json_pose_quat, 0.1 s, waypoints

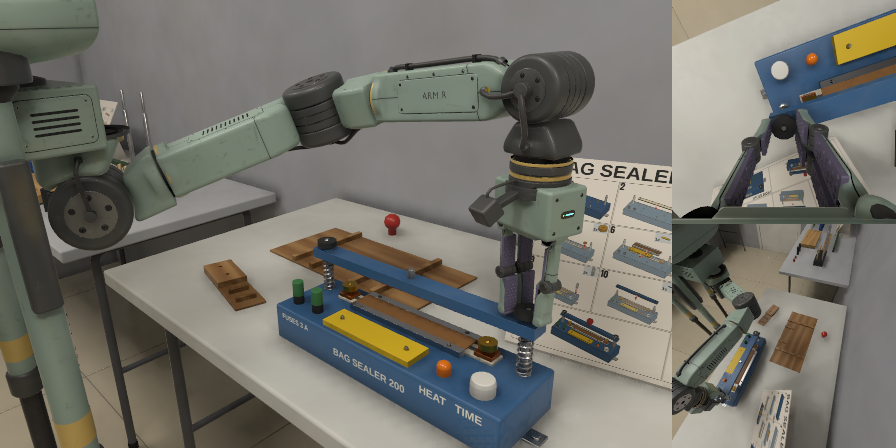R 516 -534 157, 0 0 -100, 32 95 0, 30. Base. Camera -24 -796 462, 64 70 -33, 73 -68 -4
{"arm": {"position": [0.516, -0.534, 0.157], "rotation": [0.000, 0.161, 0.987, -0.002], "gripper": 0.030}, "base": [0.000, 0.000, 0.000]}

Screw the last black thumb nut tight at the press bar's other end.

{"arm": {"position": [0.516, -0.533, 0.157], "rotation": [0.000, 0.387, 0.922, -0.002], "gripper": 0.021}}
